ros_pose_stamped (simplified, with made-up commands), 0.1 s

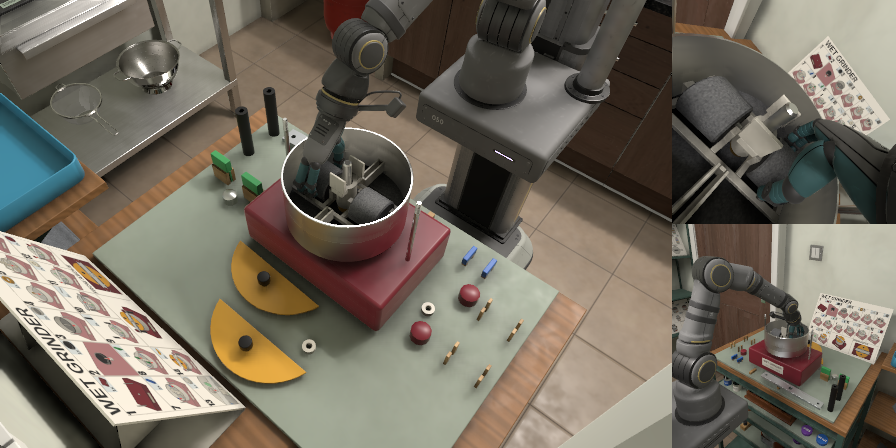R 525 -52 169, -7 -2 -100, 100 0 -7, 51, tips 13 6 105, 18 70 105, 4 70 105. Base. Camera 949 332 828, -45 -38 -81, -65 76 0
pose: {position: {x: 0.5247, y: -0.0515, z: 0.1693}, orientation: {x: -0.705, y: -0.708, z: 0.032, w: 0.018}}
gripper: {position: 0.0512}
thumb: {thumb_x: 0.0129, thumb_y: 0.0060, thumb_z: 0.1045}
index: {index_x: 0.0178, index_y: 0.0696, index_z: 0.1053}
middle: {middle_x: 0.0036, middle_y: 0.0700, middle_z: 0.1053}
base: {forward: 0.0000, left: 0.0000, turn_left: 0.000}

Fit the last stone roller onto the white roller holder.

pose: {position: {x: 0.5245, y: -0.0523, z: 0.1679}, orientation: {x: -0.705, y: -0.708, z: 0.032, w: 0.018}}
gripper: {position: 0.0362}
thumb: {thumb_x: 0.0133, thumb_y: 0.0240, thumb_z: 0.1025}
index: {index_x: 0.0178, index_y: 0.0581, index_z: 0.1042}
middle: {middle_x: 0.0036, middle_y: 0.0635, middle_z: 0.1043}
